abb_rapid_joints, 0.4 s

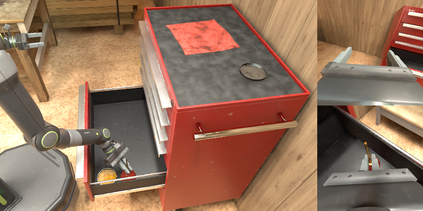R joints -1 12 50 -40 -57 -65, 302 -501 102, 0 -71 -71, -100 0 0, 8. L joints -3 24 80 -56 38 -100, 539 299 377, 84 -53 -7, -53 -85 7, 110. Torso joints 658. Camera -112 -901 1150, 58 36 -73, 56 -83 4
T_ROB_R: MoveAbsJ [-0.9,12.4,50.2,-40.1,-56.7,-64.9], vmax, fine, tool0;
T_ROB_R: g_MoveTo 8.3;
T_ROB_L: MoveAbsJ [-2.6,24.0,79.6,-56.3,37.6,-100.3], vmax, fine, tool0;
T_ROB_L: g_MoveTo 110.0;
Set_torso [657.6];

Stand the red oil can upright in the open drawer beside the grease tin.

T_ROB_R: MoveAbsJ [0.9,12.1,44.8,-42.0,-54.1,-61.8], vmax, fine, tool0;
T_ROB_R: g_MoveTo 0.1;
T_ROB_L: MoveAbsJ [-2.6,23.9,79.6,-56.3,37.6,-100.3], vmax, fine, tool0;
